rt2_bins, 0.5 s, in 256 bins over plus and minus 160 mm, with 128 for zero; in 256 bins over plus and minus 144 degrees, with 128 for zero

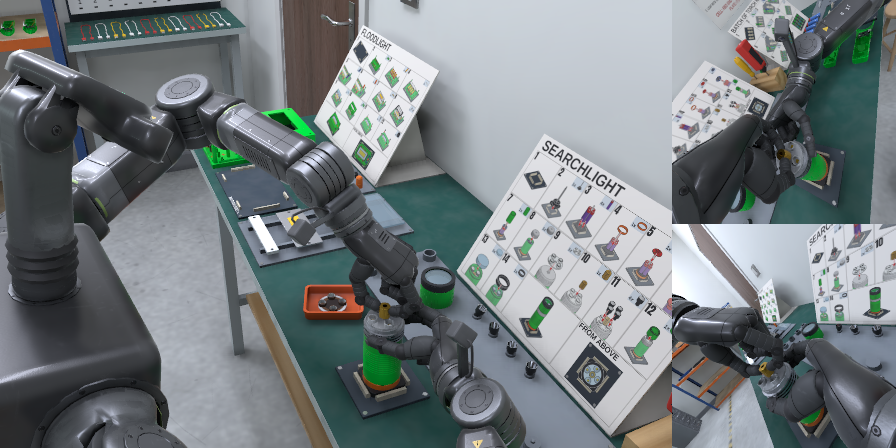R 465 -44 912, -41 88 -26, 91 42 1, 51, tips 18 15 125, 25 82 125, 7 80 125, -10 43 56, -22 41 51. L 465 -36 936, 0 1 -100, -58 82 1, 4, tips 18 -34 105, 18 -61 108, 6 -45 63, -11 -43 56, -22 -42 51. Base. Camera 33 -611 1533, 44 72 -53, 85 -52 0

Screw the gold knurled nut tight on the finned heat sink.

0 128 128 128 128 128 128 160 128 128 128 128 128 128 128 128 128 128 128 128 128 128 128 128 126 128 128 128 82 255 128 128 128 128 128 128 128 128 128 128 128 128 128 128 128 128 128 128
